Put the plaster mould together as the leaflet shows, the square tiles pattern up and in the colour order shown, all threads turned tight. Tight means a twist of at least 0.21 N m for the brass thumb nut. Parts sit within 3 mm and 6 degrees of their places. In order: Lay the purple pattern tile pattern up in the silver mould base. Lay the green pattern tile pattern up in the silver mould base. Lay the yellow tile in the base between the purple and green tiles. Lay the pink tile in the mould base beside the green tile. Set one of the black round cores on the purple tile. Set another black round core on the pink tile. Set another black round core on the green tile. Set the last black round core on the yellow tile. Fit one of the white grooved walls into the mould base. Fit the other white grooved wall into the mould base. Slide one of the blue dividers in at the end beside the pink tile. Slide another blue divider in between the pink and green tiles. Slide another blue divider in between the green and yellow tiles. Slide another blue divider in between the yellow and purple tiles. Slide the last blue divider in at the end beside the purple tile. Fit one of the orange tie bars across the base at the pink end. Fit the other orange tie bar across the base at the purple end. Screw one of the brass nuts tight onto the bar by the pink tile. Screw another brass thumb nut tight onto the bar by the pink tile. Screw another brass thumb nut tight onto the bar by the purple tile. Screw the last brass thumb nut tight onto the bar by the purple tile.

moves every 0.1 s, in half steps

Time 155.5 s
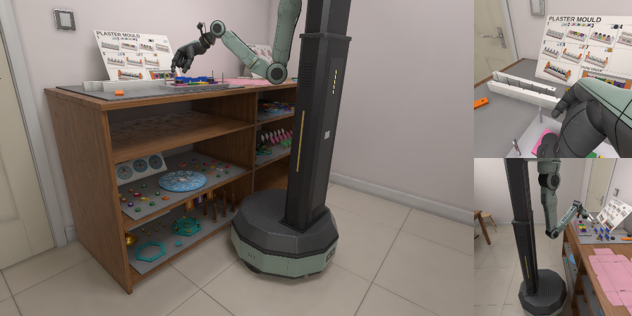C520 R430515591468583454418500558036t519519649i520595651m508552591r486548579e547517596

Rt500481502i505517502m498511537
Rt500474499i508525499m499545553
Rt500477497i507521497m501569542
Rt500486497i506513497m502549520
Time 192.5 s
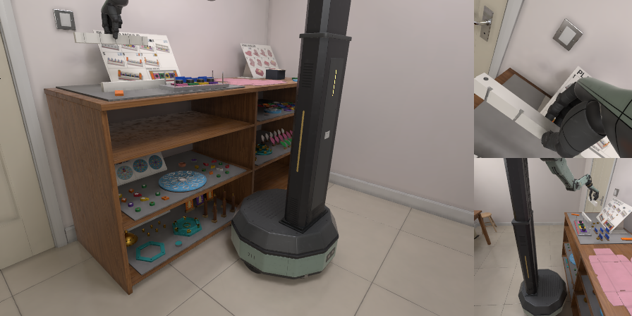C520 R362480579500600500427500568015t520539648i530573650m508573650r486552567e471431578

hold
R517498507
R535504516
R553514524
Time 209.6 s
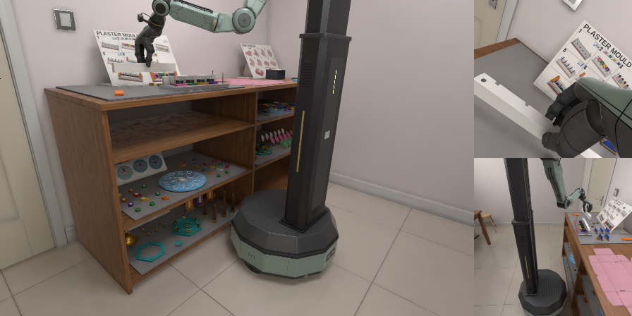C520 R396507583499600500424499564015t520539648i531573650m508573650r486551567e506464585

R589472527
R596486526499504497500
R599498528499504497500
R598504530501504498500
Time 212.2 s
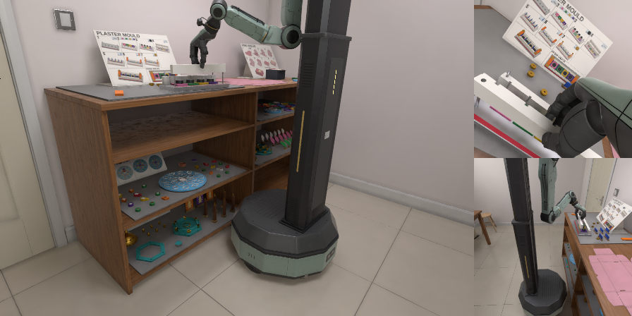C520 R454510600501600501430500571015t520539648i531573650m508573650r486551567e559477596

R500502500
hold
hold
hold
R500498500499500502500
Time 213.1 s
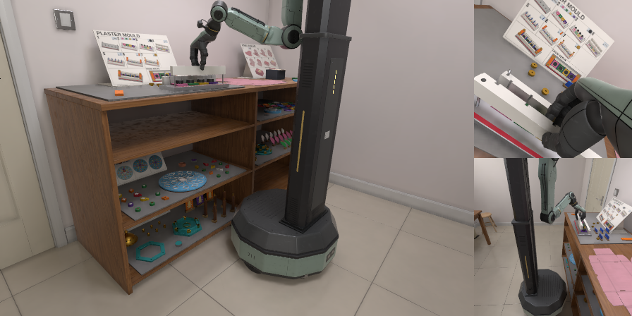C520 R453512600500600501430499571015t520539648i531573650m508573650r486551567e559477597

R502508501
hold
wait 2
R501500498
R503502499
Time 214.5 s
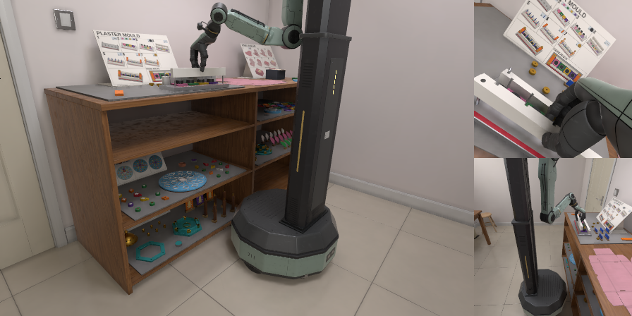C520 R453513600500600501430500571015t520539648i531573650m508573650r486551567e560477597

R498498499
R496498502
R499498502
R502498501
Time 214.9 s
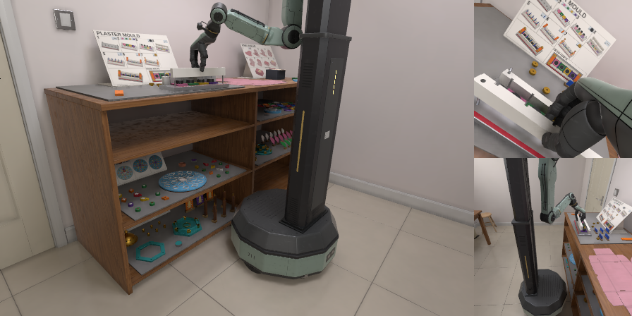C520 R453513600500600501430500571015t520539648i531573650m508573650r486551567e560477597

R502500501
hold
hold
hold
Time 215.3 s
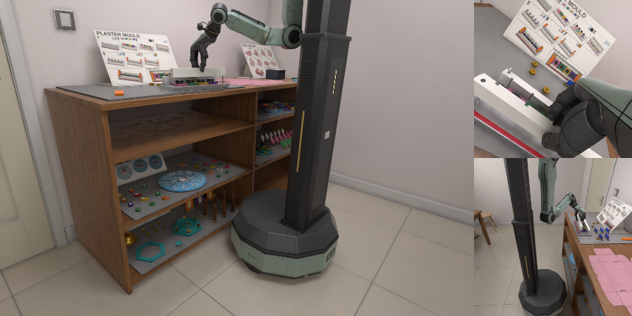C520 R453514600500600501430499571015t520539648i531573650m508573650r486551567e560477597

R500510500t502522493i498488496m499489496
R500522500t502519494i498489496m499490496
R502528501t502518494i498490496m500491496
R502528501t502517495i498491497m500492496
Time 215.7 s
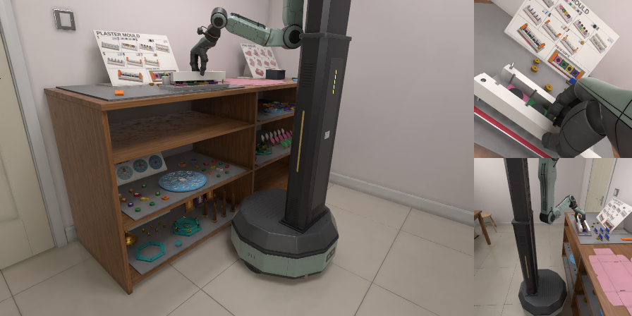C520 R453519600500600501430500571016t519539648i530573650m508573650r486551567e561477597

R500528500t501516495
R500526500t501515496m499492497
R500518500i499492497m499493497
R500508500t502515496
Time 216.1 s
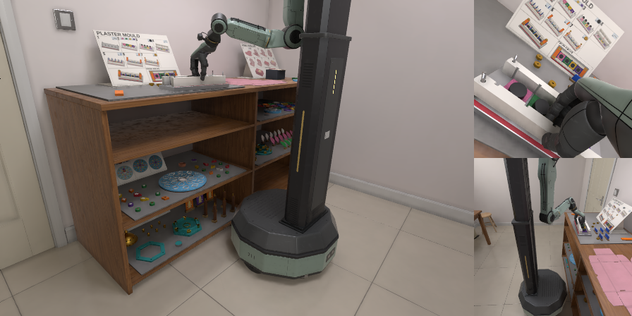C520 R453524600500600501430499571016t519538648i530573650m508573650r486551567e562477597

hold
hold
R500502500t501507498i500496499m500497499
Rt499500500i499500500m500499500
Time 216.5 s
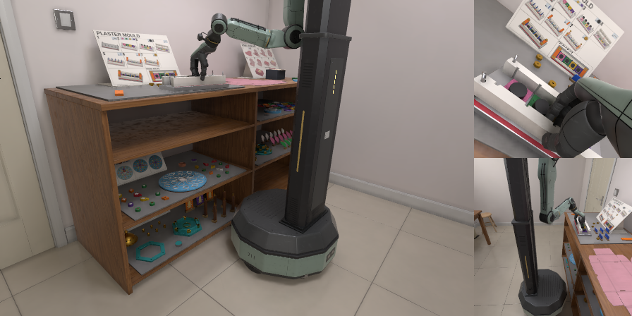C520 R453524600500600501430499571017t519538648i531574650m508574650r486551567e562477597

Rt500499500i500501500m500501500
hold
Rt500499500i500501500m500501500
Ri500501500m500501500
Rt500495500i500505500m500506500r500500501
Ri500505500r500498506
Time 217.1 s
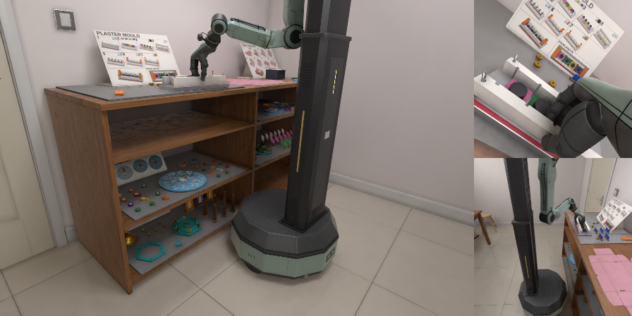C520 R453524600500600501430499571023t519535649i530577650m508577650r486551568e562477597

Rr500499506
Rt501499500r500499507
Rr500499506
Rr500499505
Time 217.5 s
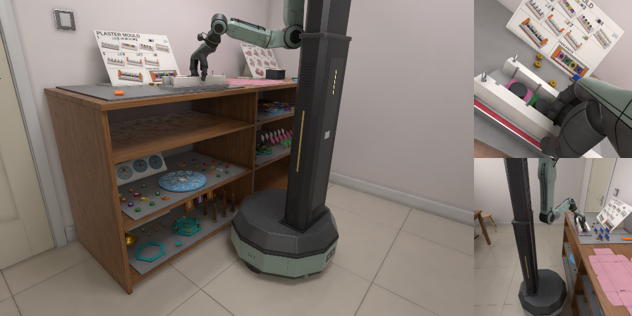C520 R453524600500600501430499571030t519532649i530580650m508581650r487549576e562477597

Rr500499503
R500498500
R500496500
R500494500
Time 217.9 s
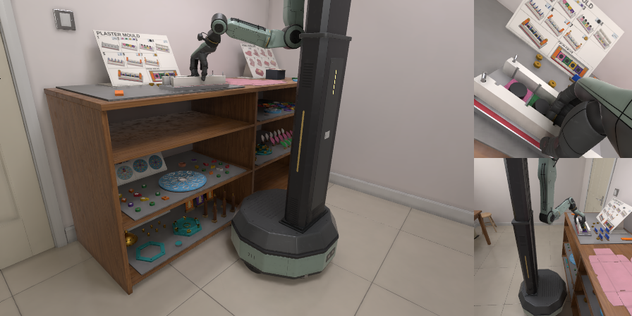C520 R453524600500600501430499571030t519531649i530580650m508581650r487548579e562477597

R500492500
R500486500
R500480500
R500474500
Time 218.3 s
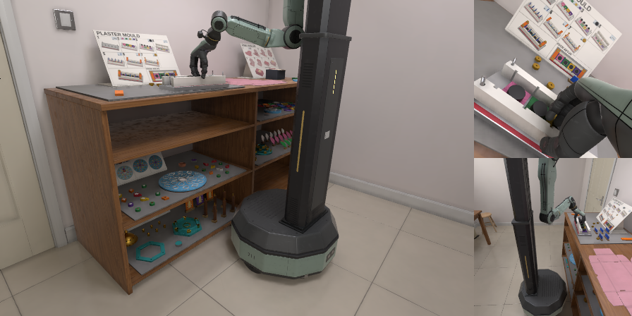C520 R453520600500600501430499571030t519531649i530580650m508581650r487548579e562477597

R500470500
R500468500
R500476500
R500488500
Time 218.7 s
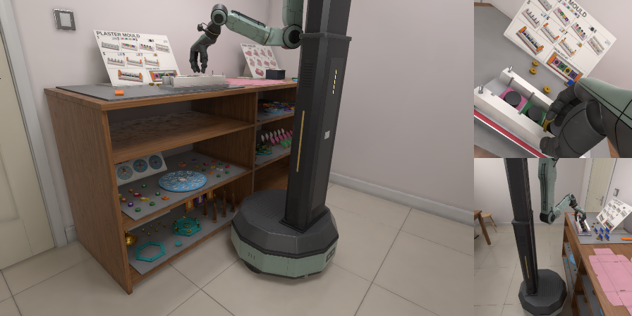C520 R453514600500600501430499571030t519531649i530580650m508581650r487548579e560477597

hold
hold
R492496518t500502500i501499500m500498500
R482492538500498500500t500505500i501496500m500495500
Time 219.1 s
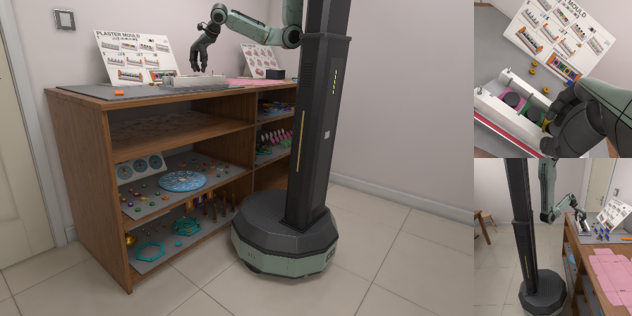C520 R453514601500600501430499571030t520532649i530580650m508581650r487548579e560477597

R473490558i500496500
R463490574500498500500i500499500m500499500
R458492587500496500500t500507498i499497499m500497498r500500498
R455494592t500501500i500499500m500499500r500500501
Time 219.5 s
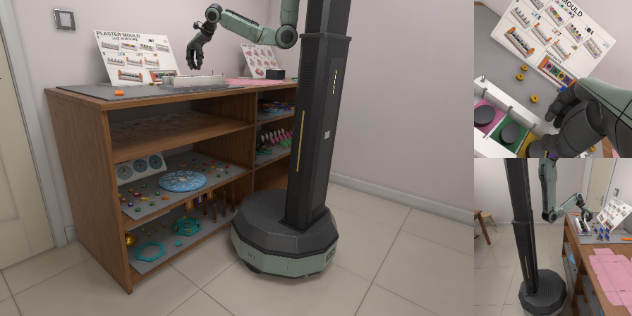C520 R445512617500600500428501569020t520538648i531577650m508576649r487548579e553477596

R456500595502496501500t500504499i500497500m500497500r500500499
R456508595t501508498i500496499m500496499r500500497
R456516595501498503500t500498500i500501500m501501500r500500501
R458520591501496503500i500502501
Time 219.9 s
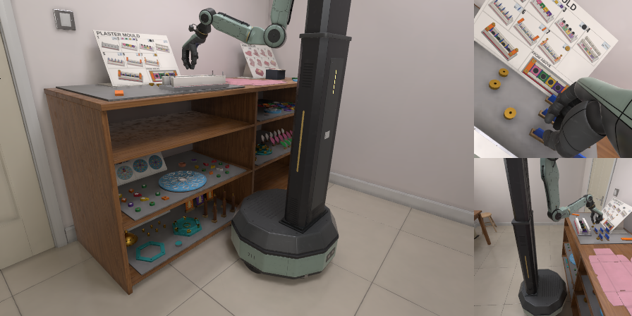C520 R436513638500600499426501568011t520543647i530573649m508573649r487548577e541476599

R461522582502496501500t499493502m500503501
R467522568
R477520551
R484514535502498501500
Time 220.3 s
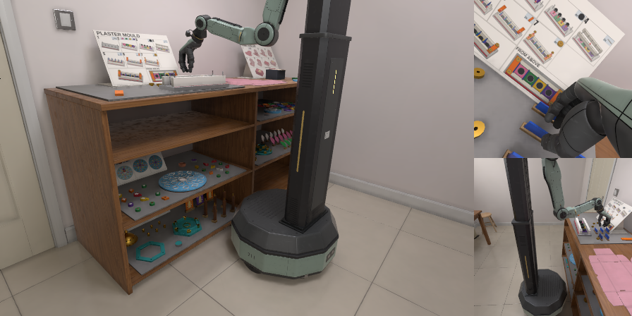C520 R428518653500600499425501566020t519536649i531576650m508576650r487548580e533475605

R493506517
R498502503
hold
hold
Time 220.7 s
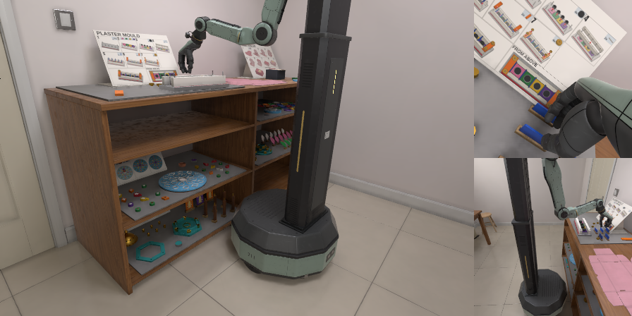C520 R427519656500600500424500565021t519536649i531576650m508576650r487548580e531474606

R500500500
hold
R500504500
R499512497
R500520496
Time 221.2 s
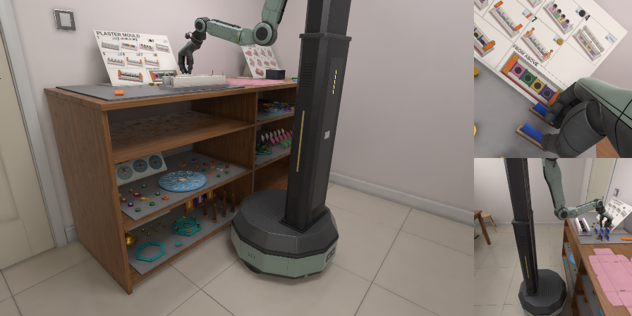C520 R427520655500600500424500565021t519536649i531576650m508576650r487548580e532474606

R500524496
R501526498500498500500
R500524500
R500520500
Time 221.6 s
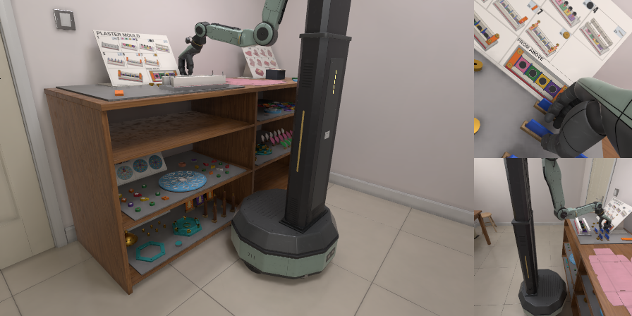C520 R427526655500600500424500565021t519536649i531576650m508576650r487548580e532474605

R500514500
R500508500
hold
hold
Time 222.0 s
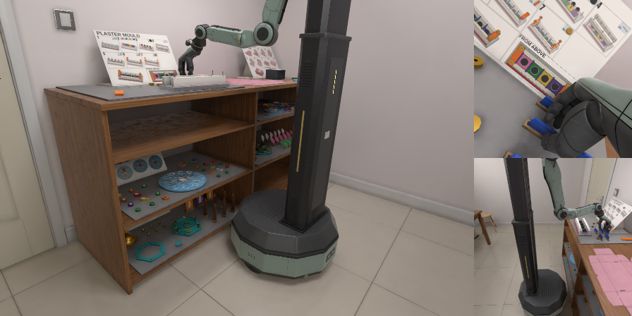C520 R427528655500600500424500565021t519536649i531576650m508576650r487548580e532474605

hold
Rt500505500i500496500m500497500
Rt500506500i500494500m500495500
Rt500506500i500494500
Rt500505500i500494500m500495500
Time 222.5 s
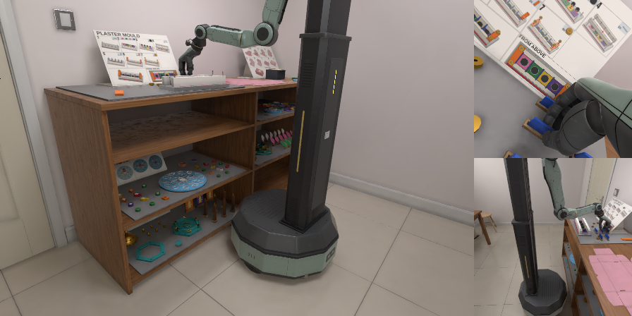C520 R427528655500600500424500565009t519542649i531570650m508571650r487548580e532474605

Rt500505500i500494500m500495500
Rt500505500i500493500m500495500
Rt500505500i500495499m500495500
Rt500500499i500498499m500495500
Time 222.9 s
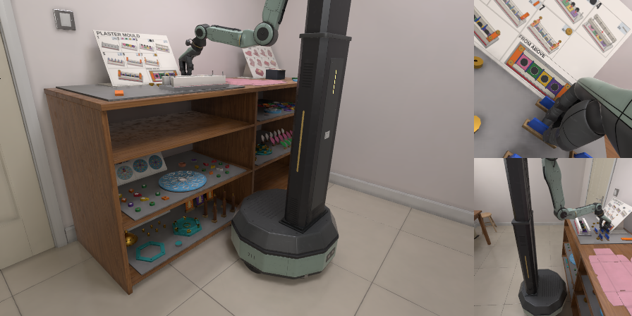C520 R427528655500600500424500565001t519545650i531565651m508565650r487548580e532474605

Rt500505498i499496498m500499499r500500499
Rt501510497i499494498m500499498r500500497
Rt501514496i498493498m500498498r500500496
Rr500500496
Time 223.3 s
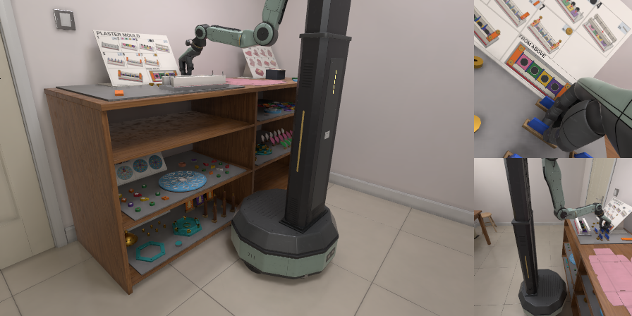C520 R427528655500600500424500565000t519546649i531564651m508566649r487548576e532474605

Rt501511496m500496498r500500496
Rr500500497
Rr500501497
Rr500501497
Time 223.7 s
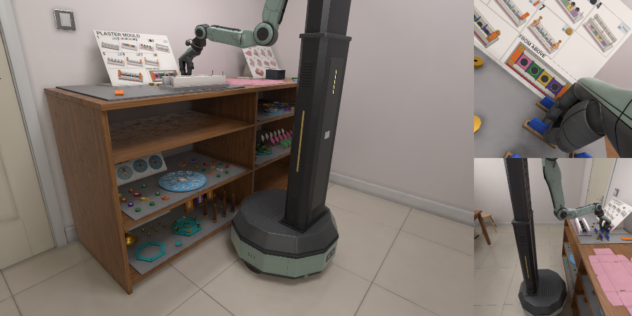C520 R427528655500600500424500565000t519546649i531564651m509565649r487549572e532474605

hold
R500492500r500501497
R500480500
R500462500
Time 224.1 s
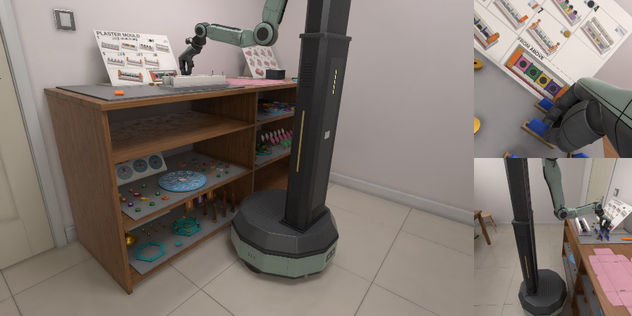C520 R427525655500600500424500565000t519546649i531564651m509565649r487550569e532474605

R501442498r500501498
R499436486500492500500
R497446461500476500500
R498462445500466500500
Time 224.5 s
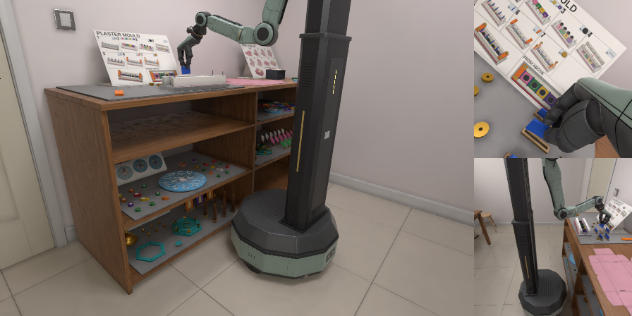C520 R427512649500600500417499555000t519546649i531564651m509566649r486551567e532474605

R497474438500464500500
R495482437500462500500
R495488437500462500500
R497490438499462502500
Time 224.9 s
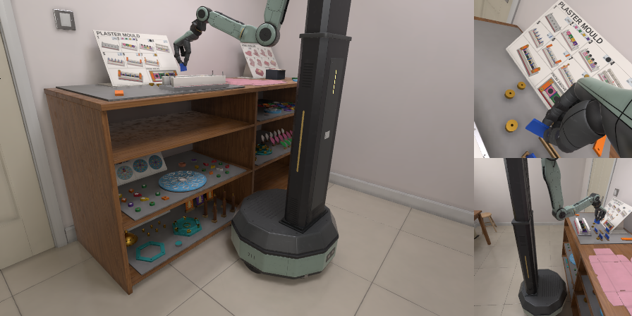C520 R426508635499600501405499530000t519546649i531564651m509566649r486551567e535475603

R497492438497462501500
R496494440497462501500
R496494440499462502500
R497496438499462502500
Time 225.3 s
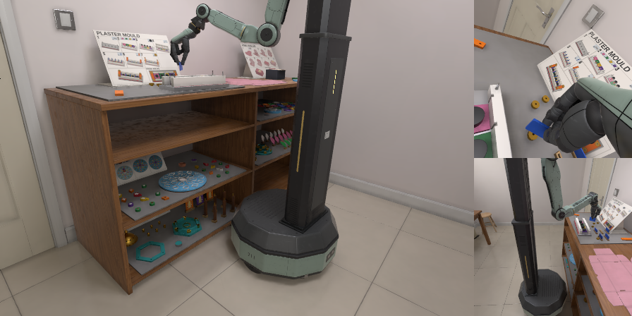C520 R425507622498600501400498501000t519546649i531564651m509566649r486551567e535475602

R497498438498462499500
R494500439498464499500
R494502439497464501500
R497506438497462501500
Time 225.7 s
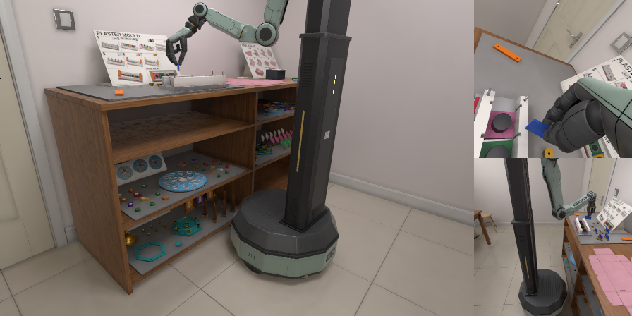C520 R424507608498600500404498473000t519546649i531564651m509566649r486551567e534475601

R497506438497462501500
R496506440499462502500t503511497r500501500
R496508440499462502500
R497510442497466501500
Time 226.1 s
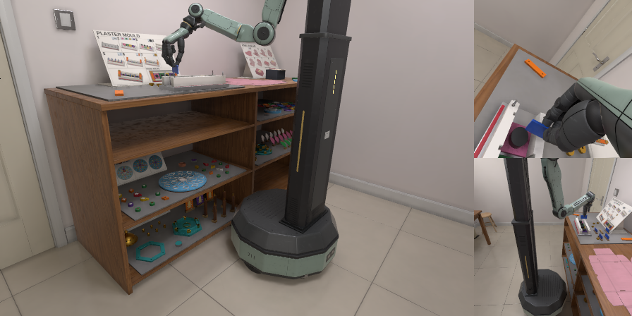C520 R424509594497600499416497446000t520546649i531564651m509566649r486552567e530474601

R498510448497470501500
R498508460498474499500
R498506468498480499500
R498504480499488502500
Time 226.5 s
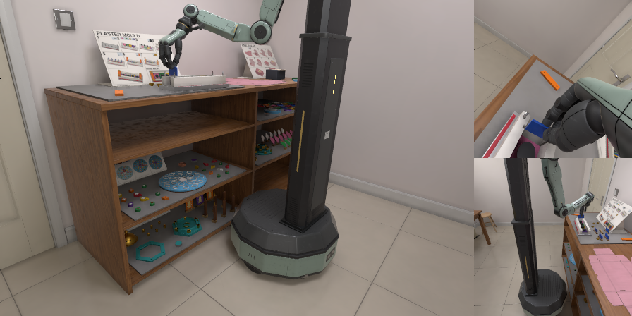C520 R423511586498600498427497432000t520546649i531564651m509566649r486552567e526473600

hold
R501500498498500499500
R502500501
hold
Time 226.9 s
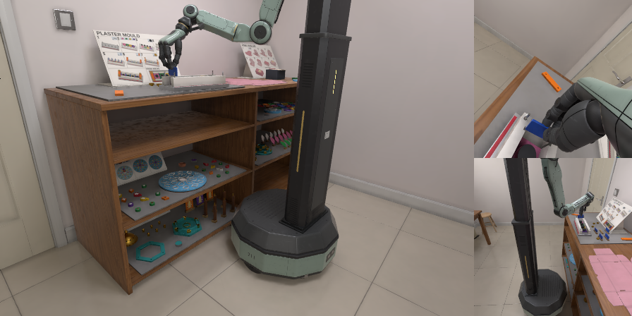C520 R423511585498600497427496431000t520546649i531564651m509566649r486552567e526473600

hold
R500500500500502500500
R500500500500506500500
R500502500501506498500
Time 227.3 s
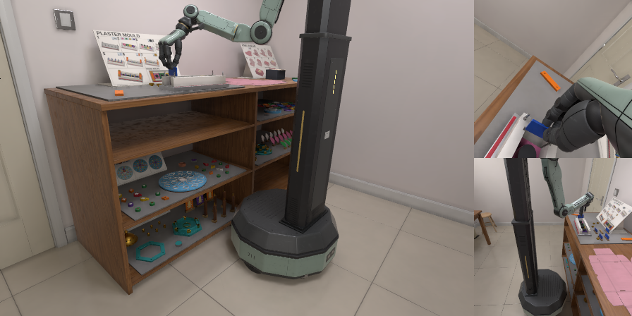C520 R423511585498600497425497433000t520546649i531564651m509566649r486552567e527473600

R500502500501506498500
R498502499500506500500
R499502497500506500500
R501502498503506499500
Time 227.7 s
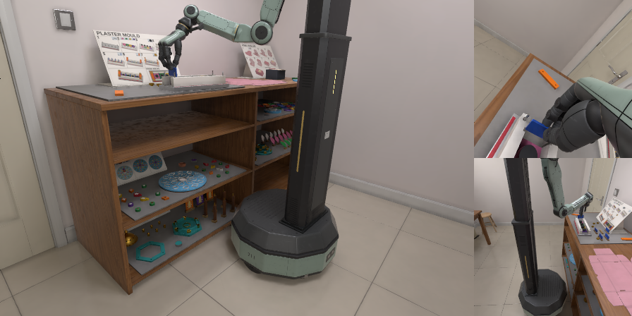C520 R423511585498600498423497437000t520546649i531564651m509566649r486552567e527474599

R500502500502506501500
R500506500
R500508500
R500508500
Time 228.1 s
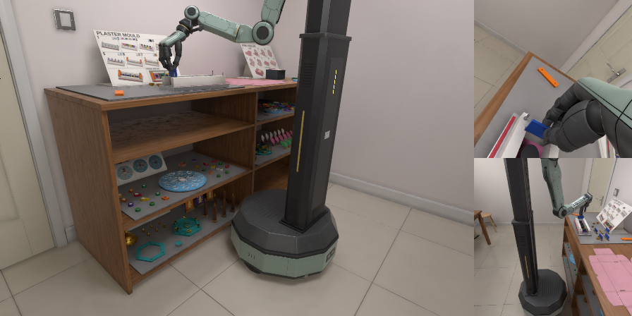C520 R423513585498600498421497438000t520546649i531564651m509566649r486552567e528474599

R500506500
R500506500
R499508502
hold
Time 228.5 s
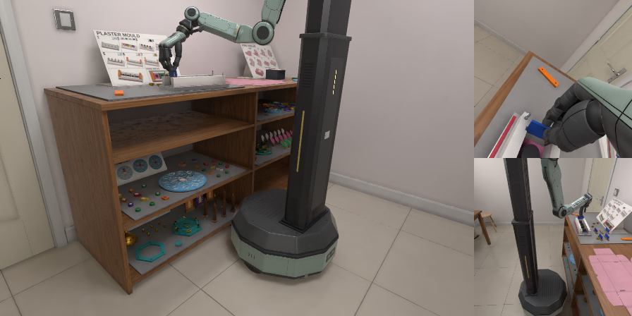C520 R423513585498600498421497438000t520546649i531564651m509566649r486552567e529474599

hold
R499504502
R499502502499498497500t501511497i499494498m499495498
R498504499499490497500
R498504496500482500500
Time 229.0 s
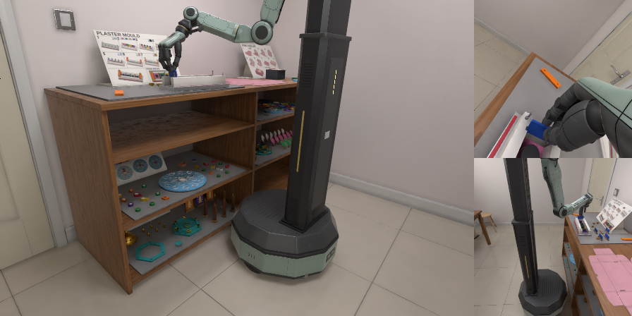C520 R423514584499600498425498434000t520547649i531564651m508566649r486552567e527474599

R498504499500490500500
R499504502500502500500
R502500501500510500500
R503500502500514500500
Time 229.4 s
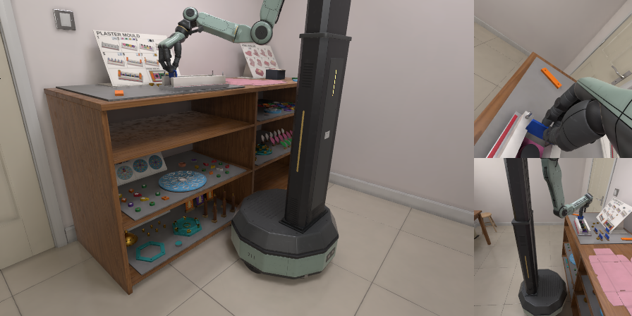C520 R423514585499600498423498436000t520546649i531564651m508566650r486552567e527474599

R502500504500512500500
R501500503500508500500
R500500500500498500500
R499502497500490500500
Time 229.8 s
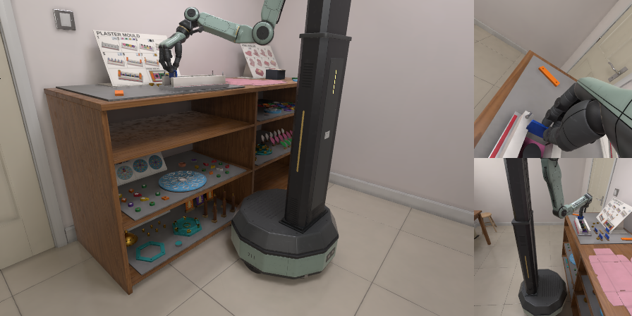C520 R423514585499600498422498438000t520546649i531564651m508566650r486552567e529474599

R499502497500492500500
hold
R500500500
hold
hold
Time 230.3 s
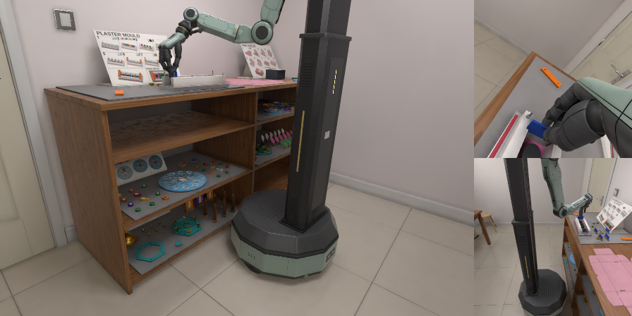C520 R423515585499600498423498436000t520546649i531564651m508566650r486552567e528474599

R499502502497500498500
R496504502494500494500
R498510503496500495500
R499516502
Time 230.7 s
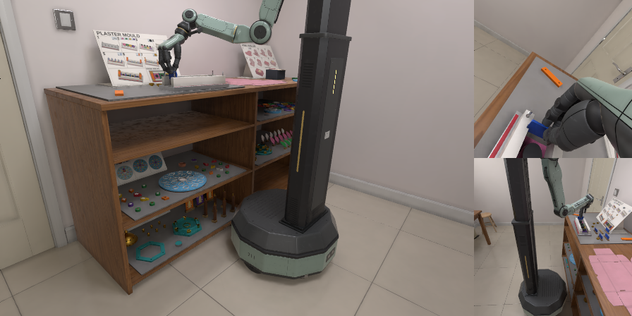C520 R423516585501600495423498436000t520546649i531564651m508566650r486552567e526473600

R500520500
R501522498
R501522498
R500520500
